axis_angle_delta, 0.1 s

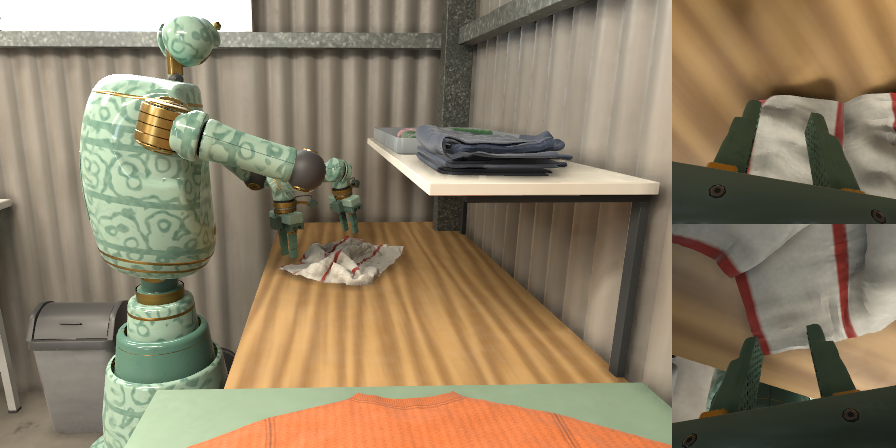R 358 29 813, 7 -1 -100, 44 -90 4, 37. L 591 271 814, 23 11 -97, 52 -85 2, 37. Base. Camera 225 -1365 1229, 18 96 -23, 98 -19 0

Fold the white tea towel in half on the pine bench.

right position: 0.1 0.0 -0.2; rotation: 0.31 -0.27 -0.91 0.4
left position: 0.0 0.0 0.0; rotation: 0.09 -0.94 -0.33 0.2
base: 0.0 0.0 0.0
